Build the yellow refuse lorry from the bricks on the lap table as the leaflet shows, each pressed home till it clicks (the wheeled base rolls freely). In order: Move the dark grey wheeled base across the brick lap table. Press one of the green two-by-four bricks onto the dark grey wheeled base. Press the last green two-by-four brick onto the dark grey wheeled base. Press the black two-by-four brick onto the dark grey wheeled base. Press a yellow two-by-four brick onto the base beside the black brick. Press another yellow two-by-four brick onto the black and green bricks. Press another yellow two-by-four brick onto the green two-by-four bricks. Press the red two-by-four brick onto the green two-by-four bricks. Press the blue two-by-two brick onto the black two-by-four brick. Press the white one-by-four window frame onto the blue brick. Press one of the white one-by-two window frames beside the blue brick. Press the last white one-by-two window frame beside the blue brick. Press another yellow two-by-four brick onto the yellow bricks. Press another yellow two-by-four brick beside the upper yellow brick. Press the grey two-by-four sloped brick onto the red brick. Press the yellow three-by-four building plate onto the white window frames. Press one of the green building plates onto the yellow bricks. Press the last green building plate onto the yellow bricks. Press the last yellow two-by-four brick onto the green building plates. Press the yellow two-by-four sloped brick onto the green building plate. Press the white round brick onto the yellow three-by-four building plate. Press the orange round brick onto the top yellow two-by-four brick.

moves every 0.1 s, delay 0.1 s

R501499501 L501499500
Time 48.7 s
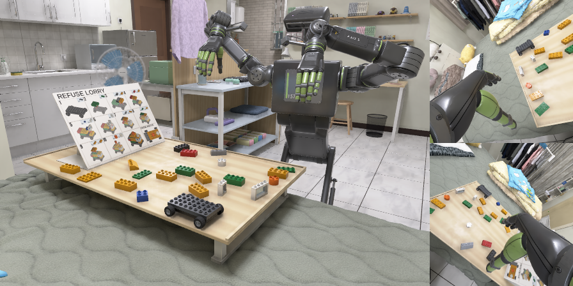C517 R497523558500600500458500409096t515488623i521606624m504606625r487607622l472604602e499479657 L568536497500600500543500590096t515512623i521394624m504394625r487393622l472396602e651511507

hold
R500499503 L501499501
R497500506501500501500e502501505
R494501511501499502500e503502509
R492501515502499502500e503503512
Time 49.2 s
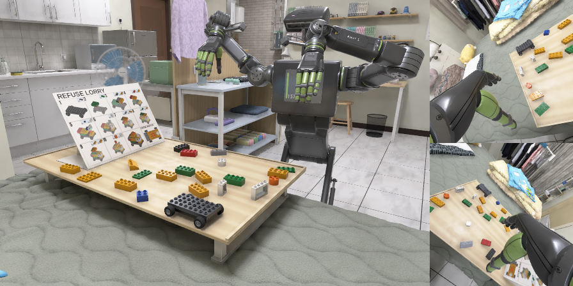C517 R496523560500600501458501409096t515488623i521606624m504606625r487607622l472604602e499480658 L567536497500600500543500590096t515512623i521394624m504394625r487393622l472396602e651511507

R491502519502499502500e503505515
R489504522503499502500e504508518
R488506525503498502500e505510520
R489508528503497502500e506511522
R489510529503496502500e505513523
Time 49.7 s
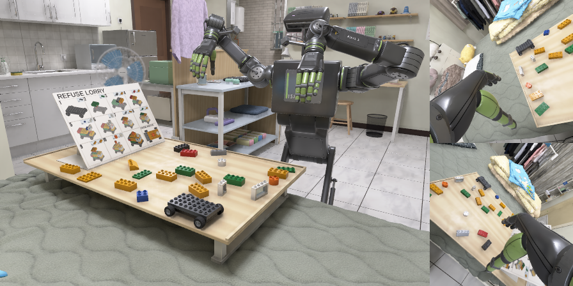C517 R489526572496600505461503408096t515488623i521606624m504606625r487607622l472604602e501484667 L567536497500600500543500590096t515512623i521394624m504394625r487393622l472396602e651511507

R491513530504495501500e504516522
R493515530504494500500e504519522
R495517529503493499500e504522522
R498519527503491499500
R501521525502490498500
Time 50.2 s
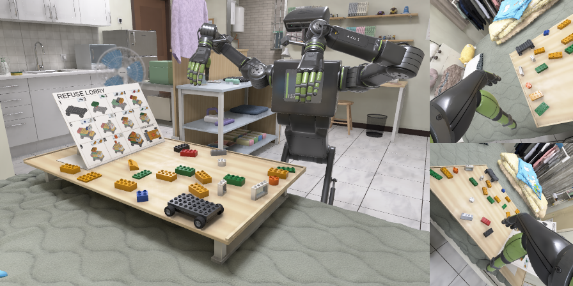C517 R485535589496599510472508404096t515488623i521606624m504606625r487607622l472604602e504494680 L567536497500600500543500590096t515512623i521394624m504394625r487393622l472396602e651511507

R504522521502489498500e502526517
R507522518501487498500e500529514
R510523514500486497500e499530512
R511522511500485497500e498529510
R513521507499485498500e497528506
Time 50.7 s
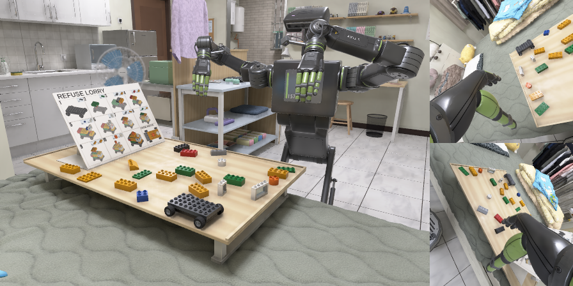C517 R488548599498600510496510401096t515488623i521606624m504606625r487607622l472604602e505509689 L568536497500600500543500590096t515512623i521394624m504394625r487393622l472396602e651511507

R514519504498485498500e497527505
R515517503498485498500e496525501
R515515501498485498500e496523501
R514513499497486499500e496521499
R513510498497488499500e496518498
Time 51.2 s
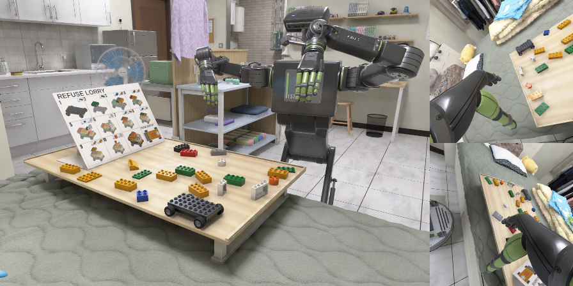C517 R496558600499600505525505403096t515488623i521606624m504606625r487607622l472604602e503524691 L568536497500600500543500590096t515512623i521394624m504394625r487393622l472396602e651511507

R511508498498490499500e496514498
R510507499498491500500e497512497
R508505499498493500500e498509499
R506502499499495500500e499506499
R504500499e499503499
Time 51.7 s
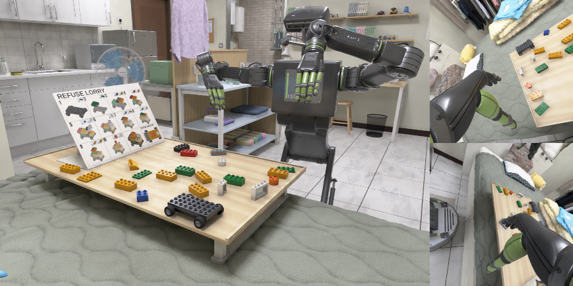C517 R501562599500600500542500409096t515488623i521606624m504606625r487607622l472604602e502532691 L568536497500600500543500590096t515512623i521394624m504394625r487393622l472396602e651511507

hold
hold
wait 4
R501498500
hold
hold
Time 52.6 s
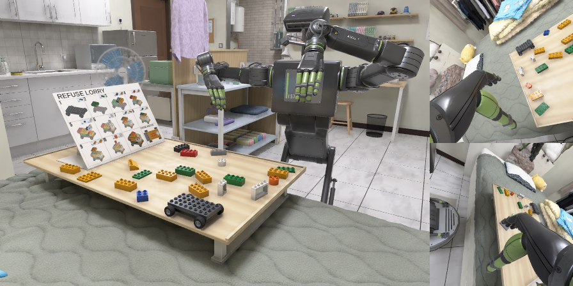C517 R501562599500600500543500410096t515488623i521606624m504606625r487607622l472604602e501532690 L568536497500600500543500590096t515512623i521394624m504394625r487393622l472396602e651511507

R500498498 L503500500
R495491494499503500500 L513500504500503500500
R488485489499508500500 L526500508500507500500
R479488483500513500500 L539504511500510500500
R471496477500516500500 L547509513501512500500
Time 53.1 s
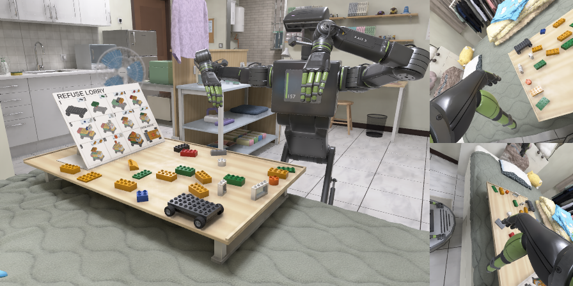C517 R497558596500600500535500406096t515488623i521606624m504606625r487607622l472604602e499532688 L575536499500600500549500587096t515512623i521394624m504394625r487393622l472396602e657512506

R468503475500517500500 L549512515501512500500
R466506474500518500500 L549513515501512500500
R466508474500519500500 L549513515501513500500
R467508474499519501500 L550513516501513500500
R467508475499518501500 L550513516501513500500
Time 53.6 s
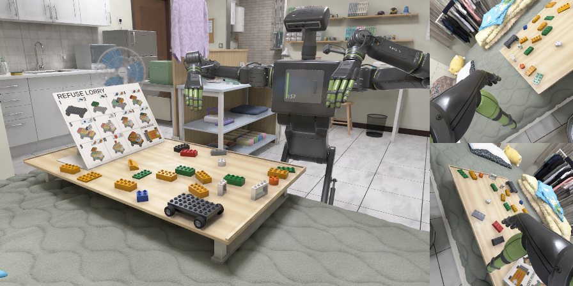C517 R478561582501600500502500400096t515488623i521606624m504606625r487607622l472604602e490529679 L602543507499600500568500573096t515512623i521394624m504394625r487393622l472396602e687522513

R467508475500518501500 L550512515500513500500
R466508474500519501500 L550512515500513500500
R466508474500519501500 L550513515501513499500
R466509475500519501500 L550513515501513499500
R466509475499519501500 L549513515501512500500
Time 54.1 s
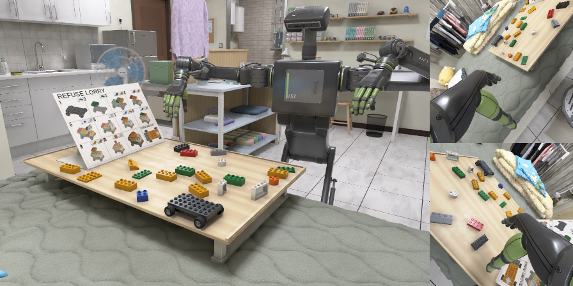C517 R460566568501600500468500405096t515488623i521606624m504606625r487607622l472604602e482529666 L629551516500600500584500554096t515512623i521394624m504394625r487393622l472396602e717529539

R466509475499518501500e494504486 L549513514501512500500e526504570
R466508474500518501500e488506468 L549514514500513500500
R466509473501519500500e488508463 L546514514500512500500
R466510473501519500500e491507463 L542515512501511499500e505504547
R465508474500519501500e493504463 L532512509501509499500
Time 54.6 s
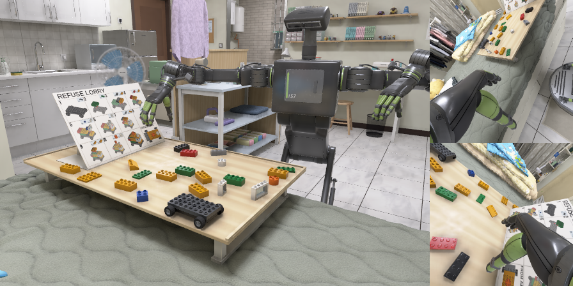C517 R441571555501600500437500422096t515488623i521606624m504606625r487607622l472604602e475533649 L655558524499600500594501534096t515512623i521394624m504394625r487393622l472396602e730533576

R466509474500518501500 L521510506500506499500
R466509474500518501500 L511506502
R466511474500519501500
R468515476500518501500 L500500499
R471519478500516501500
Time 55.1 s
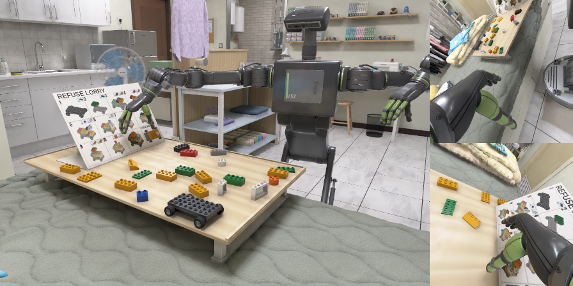C517 R422577541501600499414500448096t515488623i521606624m504606625r487607622l472604602e473535626 L663562526500600500596500527096t515512623i521394624m504394625r487393622l472396602e731534586

R479521485501511501500
R488518492501506502500
R495510497500503502500
hold
hold
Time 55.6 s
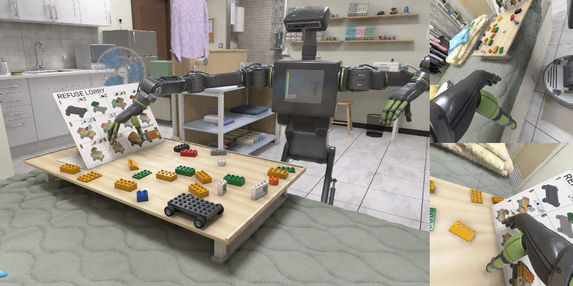C517 R414585535500600500408500462096t515488623i521606624m504606625r487607622l472604602e475538611 L663562526500600500596500527096t515512623i521394624m504394625r487393622l472396602e731534586

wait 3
R500500500
hold
R500499500
hold
R500499500
hold
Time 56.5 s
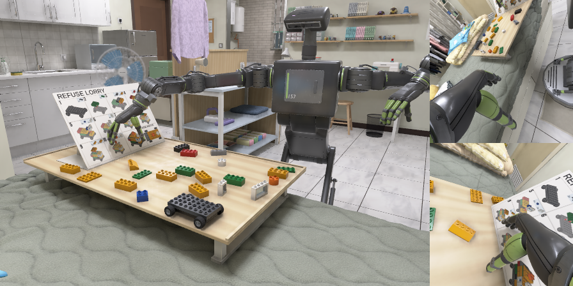C517 R414585535499600500408499462096t515488623i521606624m504606625r487607622l472604602e475539611 L663562526500600500596500527096t515512623i521394624m504394625r487393622l472396602e731533586

hold
Ri501500500r500492501l500499501
Ri502500500m501500500r500462496l502480507
Ri502500500m502500500r502438471l505448498
R500499500r502448450l507438471
Rr503476452l505461452
Rl502488465
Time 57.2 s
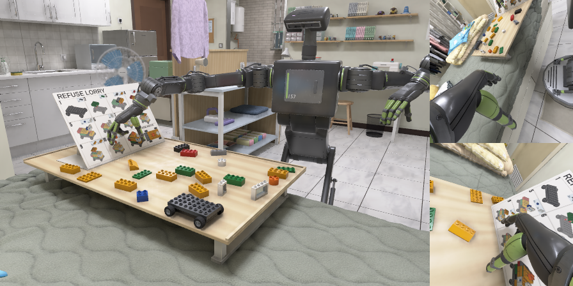C517 R414585535499600500408499462096t515488623i523606624m506606625r490541582l478541587e475539611 L663562526500600500596500527096t515512623i521394624m504394625r487393622l472396602e731534586

Rl500501484
hold
Rr500500499l500501497 B501500503
B502500513
B505499527
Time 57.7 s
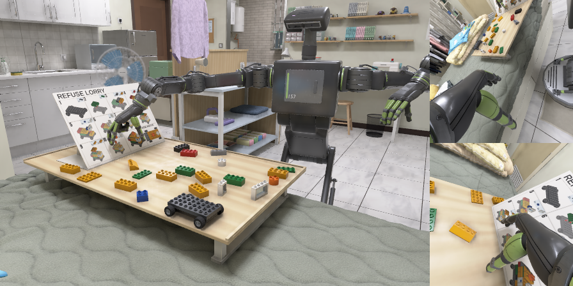C517 R414585534499600500408499461096t515488623i523606624m506606625r490540566l478539560e475539611 L664562526500600500596500528096t515512623i521394624m504394625r487393622l472396602e731534586

B508499540
B510500552
B511500561
B512499568
B513499572
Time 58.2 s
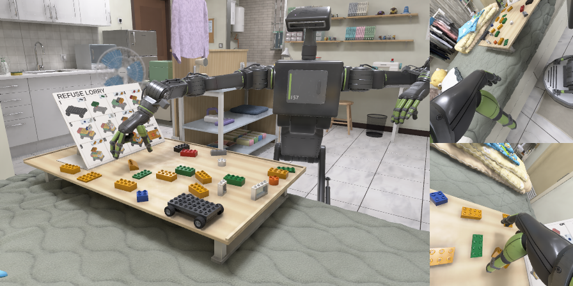C517 R431585495499600500417499444096t515488623i523606624m506606625r490540566l478539560e475539586 L677562534500600500589500545096t515512623i521394624m504394625r487393622l472396602e732533603

B514499573
B514499570
B512499565
B511500558
B509500549
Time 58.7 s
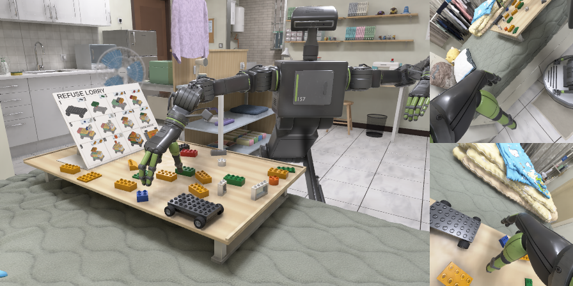C517 R466585446499600500434499424096t515488623i523606624m506606625r490540566l478539560e485539545 L693562548500600500574500567096t515512623i521394624m504394625r487393622l472396602e728534631

B507500537
B504499523
hold
hold
hold
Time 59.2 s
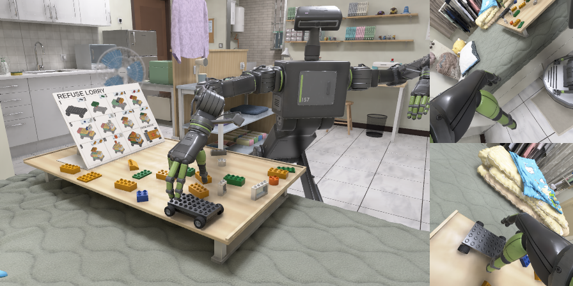C517 R481585431499600500442499419096t515488623i523606624m506606625r490540566l478539560e493539528 L698562555500600500567500574096t515512623i521394624m504394625r487393622l472396602e723534643

hold
hold
hold
hold
R501499500t500505501i500493501m500494500
R503499499501500499500t500512501i500492501m500488500
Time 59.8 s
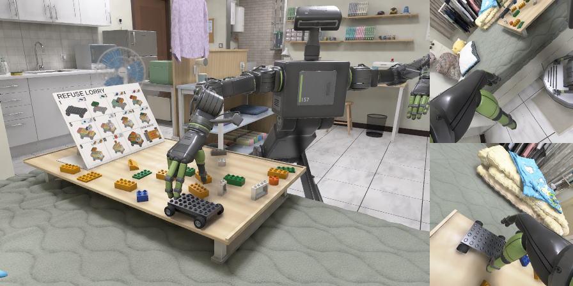C517 R481585432499600499442499419096t515488623i523605624m506606625r490540566l478539560e493539529 L698562555500600500568500574096t515512623i521394624m504394625r487393622l472396602e723534642

Rt500508501i501493501
R501499499500500500500t500506500i501495500m500495500
Rt500505501l501500499
Rt500513501i499493501m500495500r500500498l501500498
Rt500499500i499500500m500499500r499500500l501500500
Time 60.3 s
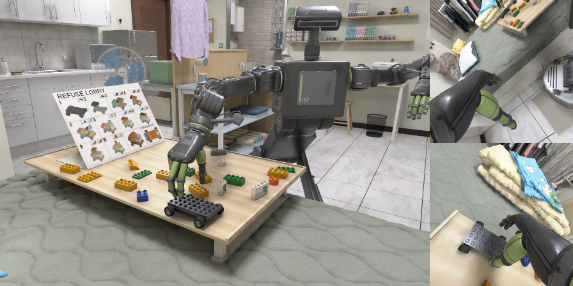C517 R482585431500600500442500419078t515501625i524594625m506595625r490540566l479539559e493539528 L698562555500600500568500574096t515512623i521394624m504394625r487393622l472396602e723533642

Rt500496499i500501500r500500501l500500501
hold
hold
R502507500
R504516499500499500500
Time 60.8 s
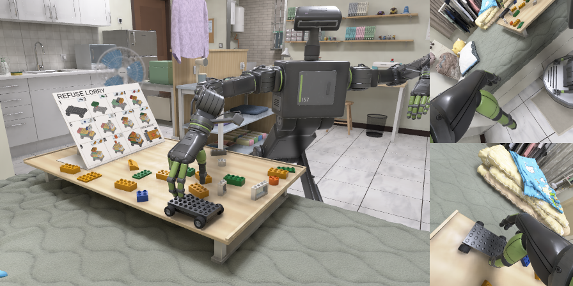C517 R482585431500600500442500419079t515499624i524594626m506594625r490540566l479539560e494539528 L698562555500600500568500574096t515512623i521394624m504394625r487393622l472396602e723534642

R505521498
R504523498
R502519499
R500513500
R500505500
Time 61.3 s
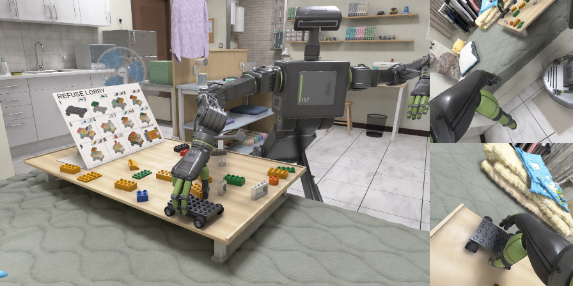C517 R484596430500600500443500418079t515499624i524594626m506594625r490540566l479539560e495543527 L698562555500600500568500574096t515512623i521394624m504394625r487393622l472396602e723534642

R500501500
hold
Rt500506500i500497500m500495500
hold
Rt500506500i500497500m500495500
Rt500506500i500497500m500495500
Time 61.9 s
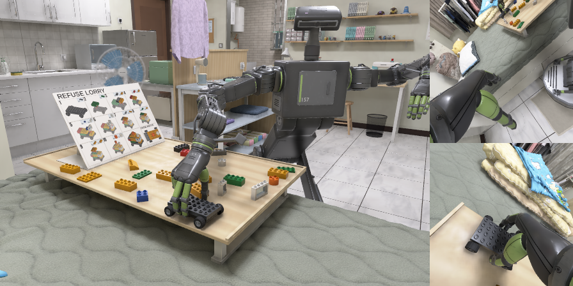C517 R484598430500600500443500418072t515504624i524591626m506590625r490540566l479539560e495544527 L698562555500600500568500574096t515512623i521394624m504394625r487393622l472396602e723534642

Rt500505500i500497500m500495500
Rt500505500i500497500m501495500
Rt500505500i500497500m501500500
Rt500499500i500496500
Rt500499500
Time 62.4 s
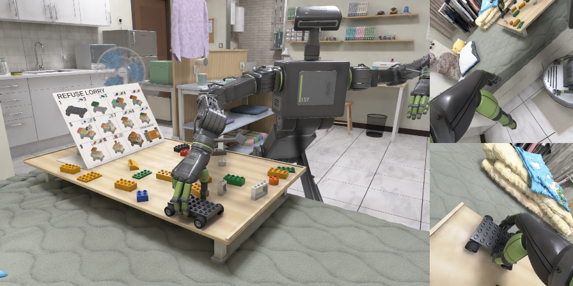C517 R484598430500600500443500418062t515510624i524587626m507586625r490540566l479539560e495544527 L698562555500600500568500574096t515512623i521394624m504394625r487393622l472396602e723534642

Rt500501500i500501500
Rt500514499i500495500m499493499r500500498l500500498
Rt501527496i499489499m499487498r500500497
Rt502536492i499483498m499482496r500500497l501500497
Rr500500497
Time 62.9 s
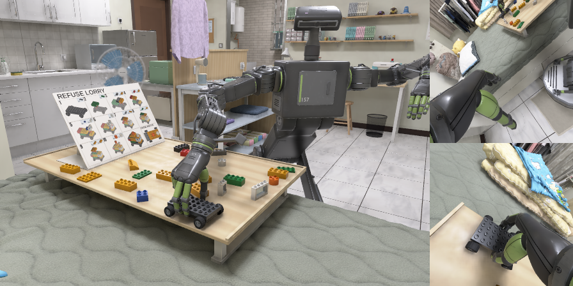C517 R484598430500600500443500418058t515512624i524585626m506585625r490540564l479539558e495544527 L698562555500600500568500574096t515512623i521394624m504394625r487393622l472396602e723534642

Rt503535492i499481498m500481496r500500497l501501497
Rr500500497
Rr500500497l500500498
Ri498482498r500500497l500500498
hold
R500498501r500501498l500501498
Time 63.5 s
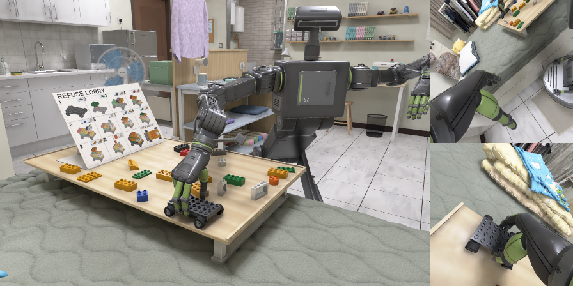C517 R484598430500600500443500418058t515512624i524584625m507585625r491540560l479540554e495544527 L698562555500600500568500574096t515512623i521394624m504394625r487393622l472396602e723534642

R500496501
R500494500
R500491500r499501499l500501499
R500486503500499500500
R499479509
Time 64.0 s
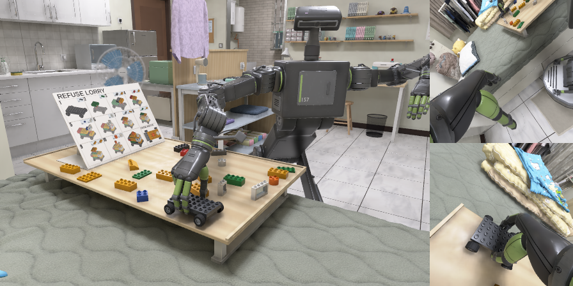C517 R484596430500600500443500418058t515512624i523584625m506585625r490541557l479541552e495543527 L698562555500600500568500574096t515512623i521394624m504394625r487393622l472396602e723534642

R497472519500497500500r500502499l500500499
R495468530500495500500
R493470540500494500500
R492475546500493500500
R492484549500492500500
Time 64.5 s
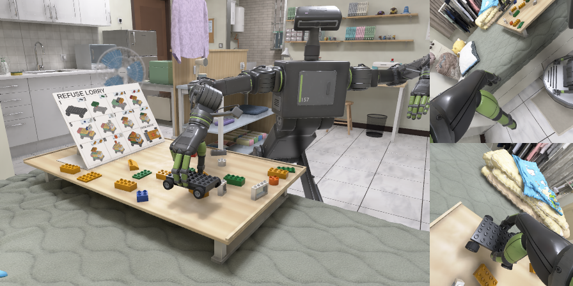C517 R482582443500600499448499414058t515512624i523584625m506585625r490543556l478542551e483538540 L698562555500600500568500574096t515512623i521394624m504394625r487393622l472396602e723533642

R493493550501492499500
R493499550501492499500
R492502551501492499500
R492503551501491500500
R492504551501491500500e492486555
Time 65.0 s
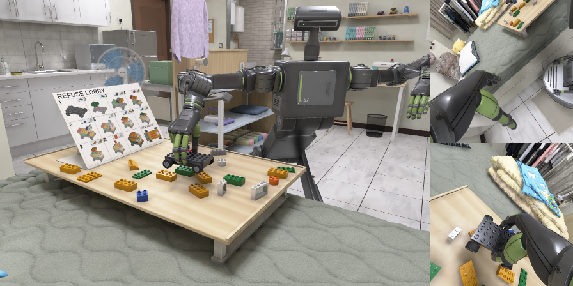C517 R478578470500600499461499408058t515512624i523584625m506585625r490543556l478542551e471532568 L698562555500600500568500574096t515512623i521394624m504394625r487393622l472396602e723533642

R493504551500492499500e497489555
R493504550500492499500
R492504551501492500500
R492504551501492500500
R493505550501492499500
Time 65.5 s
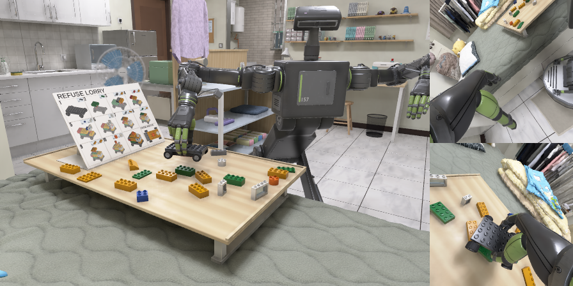C517 R474580499499600499476499403058t515512624i523584625m506585625r490543556l478542551e471525598 L698562555500600500568500574096t515512623i521394624m504394625r487393622l472396602e723533642

R493507549501491499500e516495547
R493514544501492500500e516500541
R494523535501494500500
R496527524501496500500
R498524513500498500500
